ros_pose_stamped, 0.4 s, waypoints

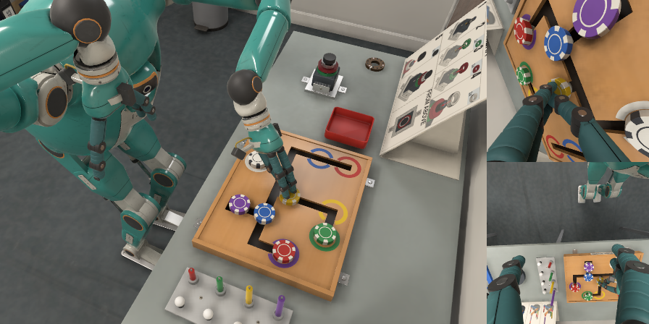R 324 -296 243, 0 0 -100, 0 100 0, 126, tips 0 -75 146, 12 74 147, -12 74 147. L 569 -125 22, 50 -29 -81, -70 41 -58, 0, tips 0 -24 139, 12 -25 157, -12 -23 157. Camera 689 -643 764, -23 57 -79, 92 38 0
right_pose: {position: {x: 0.3241, y: -0.2962, z: 0.2430}, orientation: {x: 0.001, y: 1.000, z: 0.000, w: 0.001}}
right_gripper: {position: 0.1261}
right_thumb: {thumb_x: 0.0000, thumb_y: -0.0749, thumb_z: 0.1456}
right_index: {index_x: 0.0115, index_y: 0.0736, index_z: 0.1467}
right_middle: {middle_x: -0.0115, middle_y: 0.0736, middle_z: 0.1467}
left_pose: {position: {x: 0.5694, y: -0.1249, z: 0.0219}, orientation: {x: -0.474, y: 0.826, z: -0.263, w: 0.154}}
left_gripper: {position: 0.0000}
left_thumb: {thumb_x: 0.0000, thumb_y: -0.0242, thumb_z: 0.1389}
left_index: {index_x: 0.0115, index_y: -0.0254, index_z: 0.1573}
left_middle: {middle_x: -0.0115, middle_y: -0.0229, middle_z: 0.1566}

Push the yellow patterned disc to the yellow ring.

right_pose: {position: {x: 0.3246, y: -0.2963, z: 0.2428}, orientation: {x: 0.000, y: 1.000, z: 0.000, w: 0.000}}
left_pose: {position: {x: 0.6520, y: -0.1232, z: 0.0193}, orientation: {x: -0.474, y: 0.827, z: -0.261, w: 0.152}}
left_thumb: {thumb_x: 0.0000, thumb_y: -0.0317, thumb_z: 0.1320}
left_index: {index_x: 0.0115, index_y: -0.0204, index_z: 0.1569}
left_middle: {middle_x: -0.0115, middle_y: -0.0100, middle_z: 0.1548}
